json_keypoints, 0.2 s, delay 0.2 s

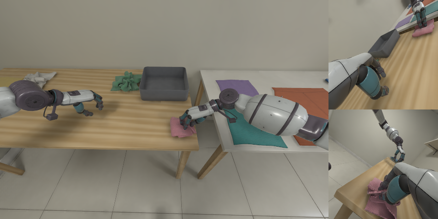R 596 -123 820, -3 37 -93, -11 92 37, 1, tips 19 43 154, 32 62 155, 6 67 155. L 637 364 906, 17 0 -98, -75 64 -13, 31, tips 22 -33 153, 30 -84 154, 6 -84 154. Base. Head 0 49. Camera 212 0 1394, 66 0 -75, 0 -100 0
{"right": {"points": [600.3, -167.3, 931.3, 597.5, -132.4, 816.0, 595.2, -112.7, 824.1], "thumb": [18.8, 42.8, 153.9], "index": [32.1, 62.4, 154.8], "middle": [6.1, 66.9, 155.1]}, "left": {"points": [616.2, 363.9, 1023.8, 618.0, 379.9, 902.2, 656.2, 347.4, 909.0], "thumb": [21.5, -32.7, 153.1], "index": [29.9, -83.7, 154.1], "middle": [5.6, -83.5, 154.1]}, "base": [0.0, 0.0, 0.000], "head": [-0.001, 0.851]}

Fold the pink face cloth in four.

{"right": {"points": [600.3, -168.7, 931.6, 597.3, -133.3, 816.5, 595.1, -114.9, 824.0], "thumb": [22.3, 45.3, 150.9], "index": [30.6, 70.9, 153.8], "middle": [6.0, 73.9, 153.6]}, "left": {"points": [616.4, 364.0, 1023.6, 618.0, 380.2, 902.0, 656.6, 347.4, 908.9], "thumb": [21.6, -32.2, 152.8], "index": [30.2, -84.6, 153.8], "middle": [5.9, -83.5, 154.3]}}
